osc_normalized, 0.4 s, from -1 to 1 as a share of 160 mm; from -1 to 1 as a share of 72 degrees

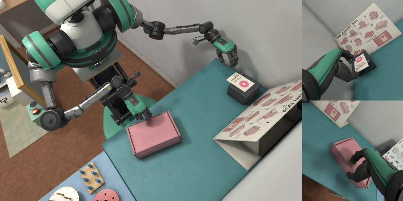R 449 2 834, 7 1 -100, 99 8 8, 36, tips 15 22 124, 23 73 125, 7 72 126, -10 40 66, -21 39 60. L 542 495 881, 44 -1 -90, -90 1 -44, 38, tips 15 -20 124, 24 -73 125, 6 -73 125, -10 -40 66, -21 -39 59. Camera 921 -145 1633, -53 23 -82, 60 78 -17

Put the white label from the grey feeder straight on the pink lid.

[0.197, -0.290, 0.181, 0.036, -0.016, 0.243, 0.40, 0.001, 0.028, -0.006, 0.000, -0.027, -0.006, -0.005, -0.023, -0.007, 0.000, 0.005, 0.000, 0.000, -0.003, -0.003, 0.108, -0.003, -0.284, 0.002, -0.226, -0.002, 0.49, 0.001, -0.032, -0.003, 0.000, 0.024, 0.000, 0.000, 0.022, 0.000, 0.000, 0.000, 0.000, 0.000, 0.000, 0.000]
